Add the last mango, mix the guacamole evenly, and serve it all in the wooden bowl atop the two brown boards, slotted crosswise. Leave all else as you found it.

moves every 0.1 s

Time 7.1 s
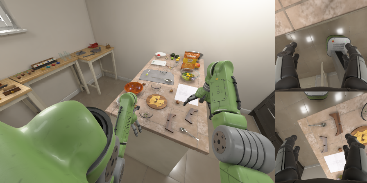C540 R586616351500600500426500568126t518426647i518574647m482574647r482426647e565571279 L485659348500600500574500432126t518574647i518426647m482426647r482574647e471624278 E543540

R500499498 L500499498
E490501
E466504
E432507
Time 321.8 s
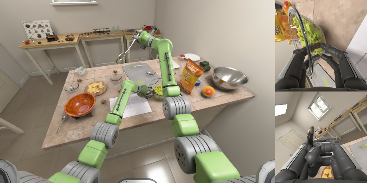C545 R492552433439500579558567545000t521526616i518488578m482485581r482519615e538590316 L525647393569563536444578472000t519504645i518490647m482489646r482507646e462611296 E500545

hold
hold
hold
hold
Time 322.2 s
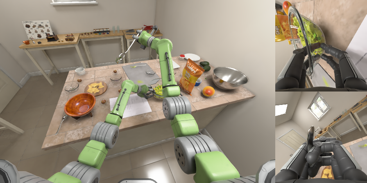C545 R492552433439500579558567545000t521526616i518488578m482485581r482519615e538590316 L525647393569563536444578472000t519504645i518490647m482489646r482507646e462611296 E500545

hold
hold
hold
hold
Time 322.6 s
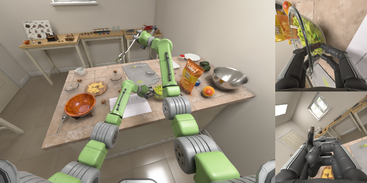C545 R492552433439500579558567545000t520526616i518488578m482485581r482519615e538590316 L525647393569563536444578472000t519504645i518490647m482489646r482507646e462611296 E500545

hold
hold
hold
hold
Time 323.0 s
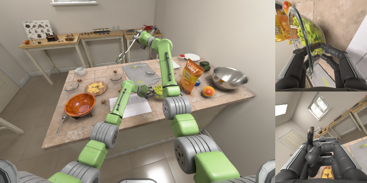C545 R492552433439500579558567545000t521526616i518488578m482485581r482519615e538590316 L525647393569563536444578472000t519504645i518490647m482489646r482507646e462611296 E500545

hold
hold
hold
hold
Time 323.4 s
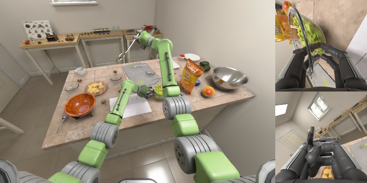C545 R492552433439500579558567545000t521526616i518488578m482485581r482519615e538590316 L525647393569563536444578472000t519504645i518490647m482489646r482507646e462611296 E500545

hold
hold
hold
hold
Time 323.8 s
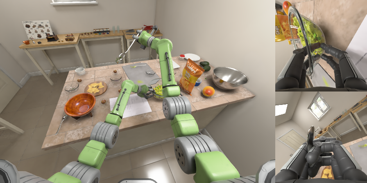C545 R492552433439500579558567545000t520526616i518488578m482485581r482519615e538590316 L525647393569563536444578472000t519504645i518490647m482489646r482507646e462611296 E500545

hold
hold
hold
hold
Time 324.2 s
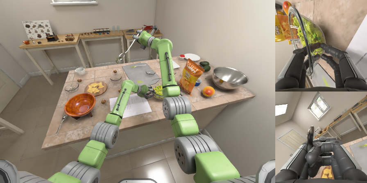C545 R492552433439500579558567545000t521526616i518488578m482485581r482519615e538590316 L525647393569563536444578472000t519504645i518490647m482489646r482507646e462611296 E500545

hold
hold
hold
hold
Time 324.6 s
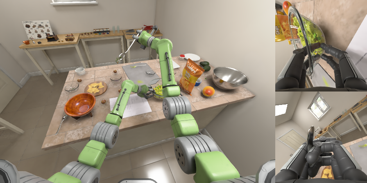C545 R492552433439500579558567545000t521526616i518488578m482485581r482519615e538590316 L525647393569563536444578472000t519504645i518490647m482489646r482507646e462611296 E500545

hold
hold
hold
hold
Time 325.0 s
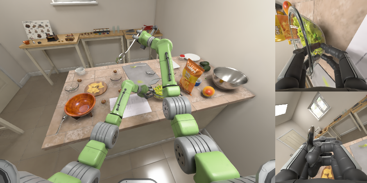C545 R492552433439500579558567545000t520526616i518488578m482485581r482519615e538590316 L525647393569563536444578472000t519504645i518490647m482489646r482507646e462611296 E500545

hold
hold
hold
hold
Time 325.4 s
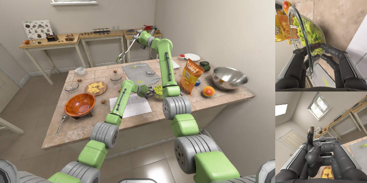C545 R492552433439500579558567545000t521526616i518488578m482485581r482519615e538590316 L525647393569563536444578472000t519504645i518490647m482489646r482507646e462611296 E500545

hold
hold
hold
hold
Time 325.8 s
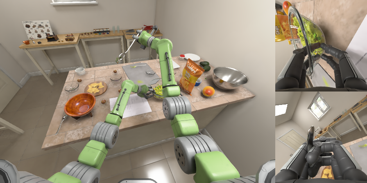C545 R492552433439500579558567545000t521526616i518488578m482485581r482519615e538590316 L525647393569563536444578472000t519504645i518490647m482489646r482507646e462611296 E500545

hold
hold
hold
hold
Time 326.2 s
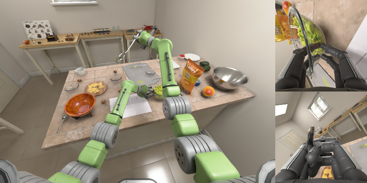C545 R492552433439500579558567545000t520526616i518488578m482485581r482519615e538590316 L525647393569563536444578472000t519504645i518490647m482489646r482507646e462611296 E500545

hold
hold
hold
hold
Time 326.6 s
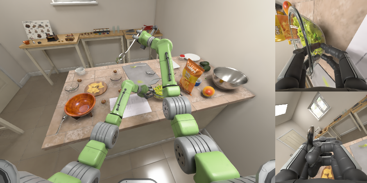C545 R492552433439500579558567545000t521526616i518488578m482485581r482519615e538590316 L525647393569563536444578472000t519504645i518490647m482489646r482507646e462611296 E500545

hold
hold
hold
hold
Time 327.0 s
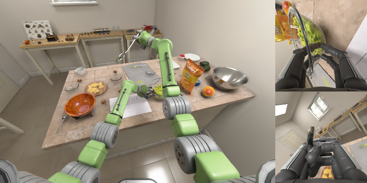C545 R492552433439500579558567545000t521526616i518488578m482485581r482519615e538590316 L525647393569563536444578472000t519504645i518490647m482489646r482507646e462611296 E500545

hold
hold
hold
hold
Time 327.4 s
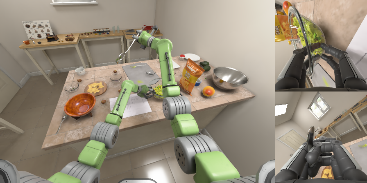C545 R492552433439500579558567545000t520526616i518488578m482485581r482519615e538590316 L525647393569563536444578472000t519504645i518490647m482489646r482507646e462611296 E500545

hold
hold
hold
hold
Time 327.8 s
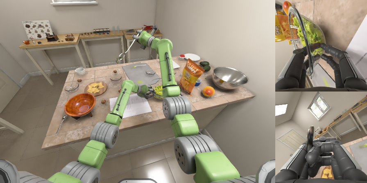C545 R492552433439500579558567545000t521526616i518488578m482485581r482519615e538590316 L525647393569563536444578472000t519504645i518490647m482489646r482507646e462611296 E500545

hold
hold
hold
hold
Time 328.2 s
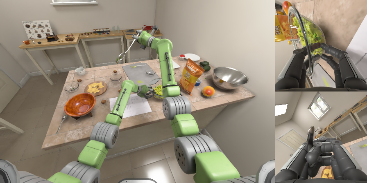C545 R492552433439500579558567545000t521526616i518488578m482485581r482519615e538590316 L525647393569563536444578472000t519504645i518490647m482489646r482507646e462611296 E500545

hold
hold
hold
hold
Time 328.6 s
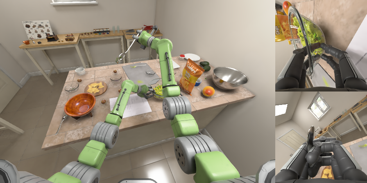C545 R492552433439500579558567545000t520526616i518488578m482485581r482519615e538590316 L525647393569563536444578472000t519504645i518490647m482489646r482507646e462611296 E500545

hold
hold
hold
hold
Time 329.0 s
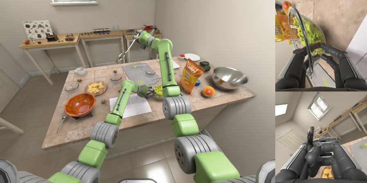C545 R492552433439500579558567545000t521526616i518488578m482485581r482519615e538590316 L525647393569563536444578472000t519504645i518490647m482489646r482507646e462611296 E500545

hold
hold
hold
hold
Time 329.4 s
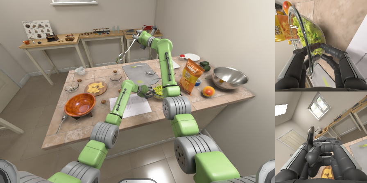C545 R492552433439500579558567545000t521526616i518488578m482485581r482519615e538590316 L525647393569563536444578472000t519504645i518490647m482489646r482507646e462611296 E500545

hold
hold
hold
hold
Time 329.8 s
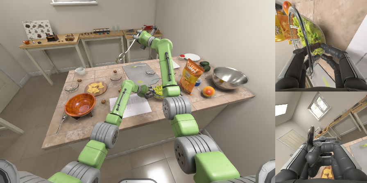C545 R492552433439500579558567545000t520526616i518488578m482485581r482519615e538590316 L525647393569563536444578472000t519504645i518490647m482489646r482507646e462611296 E500545

hold
L500496498
L500492498
L499488498
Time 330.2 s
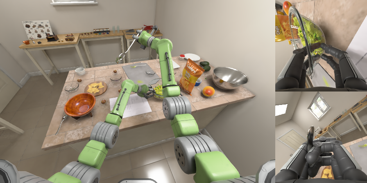C545 R492552433439500579558568545000t521526616i518488578m482485581r482519615e538589316 L525646393569563535444578471000t519504645i518489647m482489646r482507646e462611295 E500545

L499479498
L499469498
L499460498
L498455497
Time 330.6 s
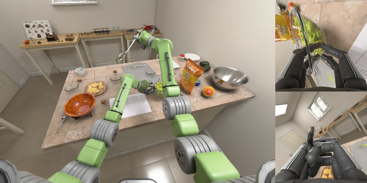C545 R492552433439500579558568545000t521526616i518488578m482485581r482519615e538590315 L525635393568564535443577471000t519505645i518490647m482489646r482508646e463607296 E500545

L498456497
L498458498
L495463498502499496500
L489466496502498496500
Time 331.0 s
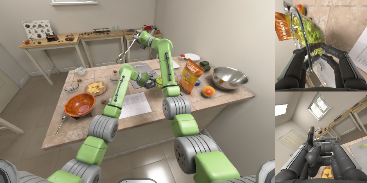C545 R492552433439500579558568545000t520526616i518488578m482485581r482519615e538590315 L524620393567564536443576470000t519505645i518490647m482489647r482508646e463601297 E500545

L476475493502496496500
L463485489502493496500
L456491487501492496500
L455491487502492495500
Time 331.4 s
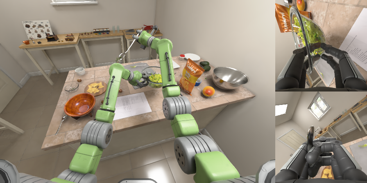C545 R492552433439500579558568545000t521526616i518488578m482485581r482519615e538590315 L508614389564564543446576465000t519505645i518490647m482489647r482508646e457602292 E500545

L456491488502492496500
L456493488502491496500
L457492488502491496500
L457492488502492496500
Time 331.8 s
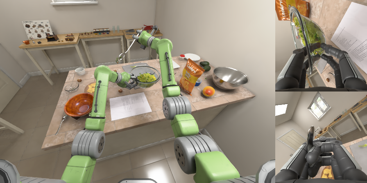C545 R492552433439500579558568545000t521526616i518488578m482485581r482519615e538589316 L490613385558564551451577458000t519505645i518490647m482489647r482508646e451606284 E500545

L457491488502492497500
L456492488503491497500
L456492488503491497500
L457492488503492497500
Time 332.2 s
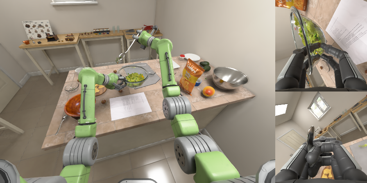C545 R492552433439500579558567545000t520526616i518488578m482485581r482519615e539590316 L471611381550564558457577452000t519505645i518490647m482489647r482508646e446607278 E500545

L457491488503492496500
L457492488503491497500
L457492488503491497500
L459492488503492497500
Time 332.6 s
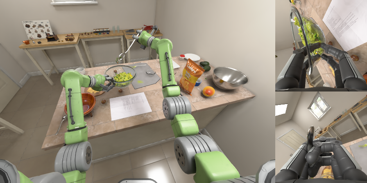C545 R492552433439500579558567545000t521526616i518488578m482485581r482519615e539589316 L452609377543564564464577447000t519505645i518490647m482489647r482508646e441608273 E500545

L466493490503493497500
L476494492503495497500
L488495495
Le496518506
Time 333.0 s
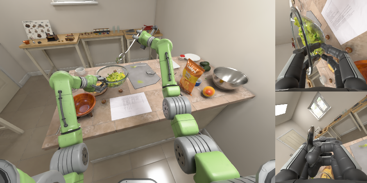C545 R492552433439501579559567545000t521526616i518488578m482485581r482519615e539589316 L443608376540564566467577445000t519505645i518490647m482489647r482508646e439607271 E500545

Le497518506
Le498514503
hold
hold
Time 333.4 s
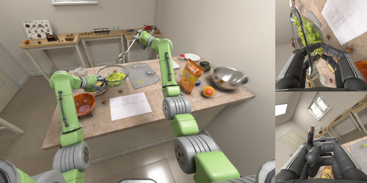C545 R492552433439501579559567545000t520526616i518488578m482485581r482519615e539589316 L443608376540564566467577445000t519505645i518490647m482489647r482508646e438610272 E500545

L500495496
hold
hold
B500498504
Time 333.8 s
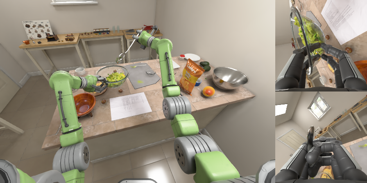C545 R492552433439501579559567545000t521526616i518488578m482485581r482519615e539589316 L443608375540564566467577445000t519505645i518490647m482489647r482508646e438610273 E500545

B501493513
B503487524
B504481536
B505475546
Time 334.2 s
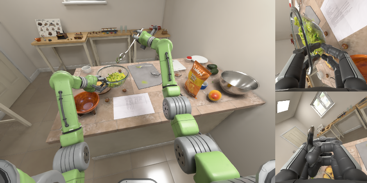C545 R493552433439501579559567545000t521526616i518488578m482485581r482519615e540590315 L444608376540564566467577445000t519505645i518490647m482489647r482508646e439610274 E500545

B506470555
B508466563
B509462569
B509460574
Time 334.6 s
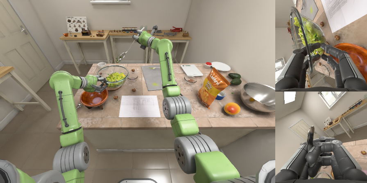C545 R493552433439501579559567545000t520526616i518488578m482485581r482519615e540589315 L443608376540564566467577445000t519505645i518490647m482489647r482508646e438610274 E500545

B510459577
B510459578
L500495498504500497500 B510459577
B510460574
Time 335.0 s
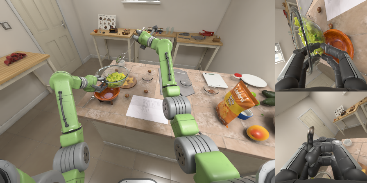C545 R492552433439501579559567545000t521526616i518488578m482485581r482519615e539589314 L443608376540564566467577445000t519505645i518490647m482489647r482508646e437610274 E500545

B509462570
L501495497 B508466565
B507470557
B505474548
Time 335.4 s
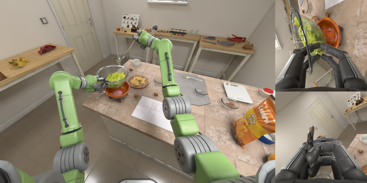C545 R492552433439501579558567545000t521526616i518488578m482485580r482519615e539589315 L443608376539564566467577445000t519505645i518490647m482489647r482508646e437611273 E500545

B504480537
B503486527
B502492516
hold
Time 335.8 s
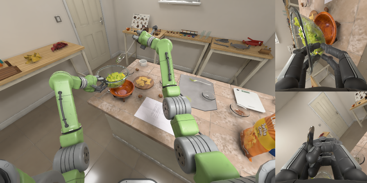C545 R492552433439501579558567545000t520526616i518488578m482485580r482519615e538589316 L443608375540564566467577445000t519505645i518490647m482489647r482508646e438610272 E500545

hold
L499495497504500497500
L500495497
L501495497505500497500
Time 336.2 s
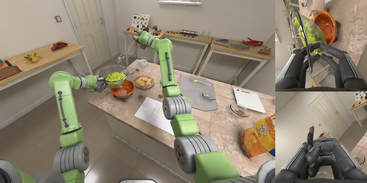C545 R492552433438501579559567545000t521526616i518488578m482485580r482519615e539590316 L443608376540563566468577445000t519505645i518490647m482489647r482508646e439611272 E500545

hold
hold
hold
hold
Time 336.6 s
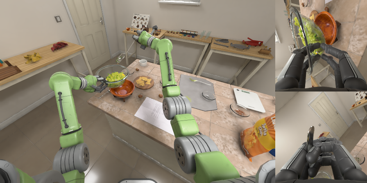C545 R492552433438501579559567545000t521526616i518488578m482485580r482519615e539589316 L443608376540563567468578446000t519505645i518490647m482489647r482508646e438611272 E500545

hold
R501498497500500500500 L500495497502500499500
R501499498
R499504510501503499500 L495489500502504499500
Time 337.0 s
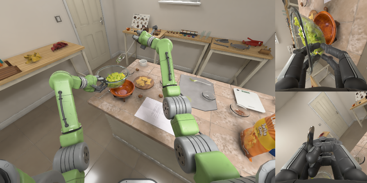C545 R492553434439501579559567545000t520526616i518488578m482485580r482519615e539589316 L443608376540565565466576445000t519505645i518490647m482489647r482508646e438610273 E500545

R496510523501506497500 L487483505502509499500
R494513529501508497500 L477479511501514502500
R493514529501508497500 L469481515499519504500
R495508518501506498500 L465484516499522505500
